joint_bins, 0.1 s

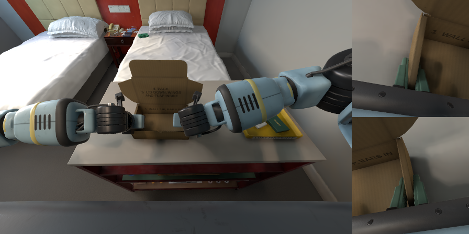R joints 126 19 -113 116 -130 77 -70, 509 -49 855, 59 -1 -81, -3 -100 -2, 13. L joints 107 46 -94 126 41 -80 85, 511 170 843, 56 -1 -83, -1 -100 0, 9. Torso joints 377. Base. Head 0 52. Camera 200 0 1273, 62 0 -78, 0 -100 0

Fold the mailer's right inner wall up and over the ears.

128 128 128 128 128 128 128 21 128 128 128 128 128 128 128 15 128 128 128 128 128 128
